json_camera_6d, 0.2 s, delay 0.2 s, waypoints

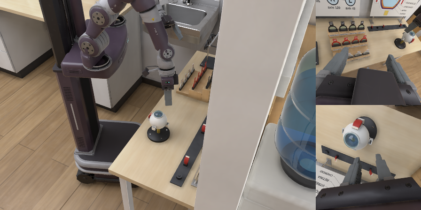R 45 -21 1344, 7 87 49, -3 -49 87, 36. L 73 -329 1561, 47 87 -15, -79 33 -51, 94. Base. Camera 1062, -1 -73 -68
{"right": {"position": [0.045, -0.021, 1.344], "rotation": [-0.997, 0.072, 0.006, -0.031, -0.493, 0.870], "gripper": 0.036}, "left": {"position": [0.073, -0.329, 1.561], "rotation": [0.392, -0.359, -0.847, -0.793, 0.334, -0.509], "gripper": 0.094}, "base": [0.000, 0.000, 0.000]}

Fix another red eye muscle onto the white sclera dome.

{"right": {"position": [0.144, -0.027, 1.372], "rotation": [-0.825, 0.343, -0.450, -0.552, -0.317, 0.771], "gripper": 0.036}, "left": {"position": [0.073, -0.329, 1.561], "rotation": [0.392, -0.359, -0.847, -0.794, 0.333, -0.509], "gripper": 0.094}, "base": [0.000, 0.000, 0.000]}
